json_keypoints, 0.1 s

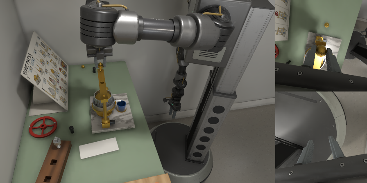R 83 -173 397, 3 23 -97, 47 -86 -19, 40. L 514 156 1009, 8 -19 -98, -92 -39 0, 26. Base. Camera 219 936 1572, 10 -74 -66, -98 -18 6
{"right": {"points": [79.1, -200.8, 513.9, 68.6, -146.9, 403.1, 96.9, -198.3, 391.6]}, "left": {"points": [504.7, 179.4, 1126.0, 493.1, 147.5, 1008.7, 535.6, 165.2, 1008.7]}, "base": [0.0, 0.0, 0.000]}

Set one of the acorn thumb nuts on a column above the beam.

{"right": {"points": [79.1, -200.8, 513.9, 68.6, -146.9, 403.1, 96.8, -198.3, 391.5]}, "left": {"points": [505.6, 178.6, 1123.9, 505.7, 151.7, 1006.5, 524.6, 159.5, 1006.5]}}
